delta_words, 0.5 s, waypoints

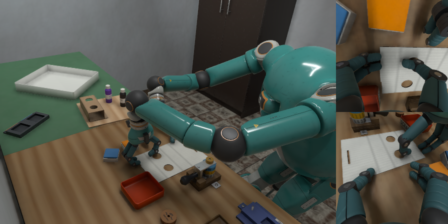R 0 607 825, 12 59 -80, -96 -13 -24, 78, tips 0 -48 146, 12 47 147, -12 47 147. L -54 627 731, 9 100 4, 81 -10 57, 40, tips 0 28 130, 12 -29 131, -12 -28 131. Base. Camera 630, 2 51 86, 100 -5 0

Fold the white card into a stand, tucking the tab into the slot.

R down 16 tipaway 1 tipleft 2 open 4t500496500i500501500m500501500 L right 4 up 2 away 4 tipaway 0 close 14t500500499i500504499m500502500 B500500500
